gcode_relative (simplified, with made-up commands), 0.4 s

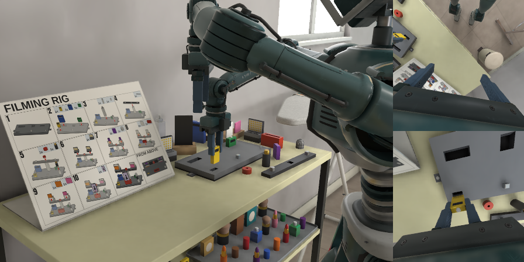R 409 -328 91, -1 0 -100, -51 -86 1, 30. L 417 -12 323, 0 0 -100, 0 100 0, 110. Base. Camera 296 927 534, 13 -95 -29, -99 -14 1

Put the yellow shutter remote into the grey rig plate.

T1 G91 G1 X1.1 Y1.5 Z-10.2 A0.1 B-0.2 C-0.9 S27.0
